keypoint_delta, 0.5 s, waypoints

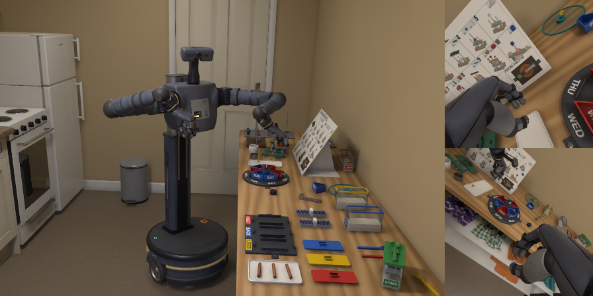R -143 511 1846, 6 100 2, 100 -6 2, 15, tips 15 32 124, 23 62 126, 7 62 125, -10 40 66, -22 39 59. L 314 648 2087, 4 100 -1, -99 4 9, 20, tips 15 -29 124, 24 -64 126, 6 -65 125, -10 -40 66, -21 -39 59. Base. Camera 744, 1 29 96, 100 -3 0

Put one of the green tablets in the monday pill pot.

R500500500496500500505500500i500500500m500500500r500500500l500500500 L550500696493501495502501514t500500500i500500500m500500500r500500500l500500499 B500500500
